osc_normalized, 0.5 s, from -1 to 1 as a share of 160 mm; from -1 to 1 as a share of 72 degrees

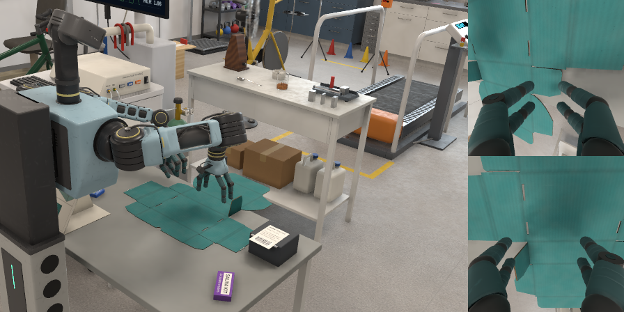R 512 -160 94, 1 0 -100, 0 100 0, 102, tips 18 -59 131, 19 59 131, -19 59 131, -19 -59 131. L 567 90 59, 0 -44 -90, 0 90 -44, 35, tips 19 26 131, 19 -25 131, -19 -26 131, -19 26 131. Base. Camera -728 -1196 968, 72 56 -41, 64 -77 7

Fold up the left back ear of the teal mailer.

[-0.186, 0.172, -0.334, 0.001, 0.001, 0.006, -0.82, 0.000, 0.000, 0.000, 0.000, 0.000, 0.000, 0.000, 0.000, 0.000, 0.000, 0.000, 0.000, 0.000, 0.000, 0.000, 0.000, 0.000, 0.000, 0.38, 0.000, 0.000, 0.000, 0.000, 0.000, 0.000, 0.000, 0.000, 0.000, 0.000, 0.000, 0.000, 0.000, 0.000, 0.000]
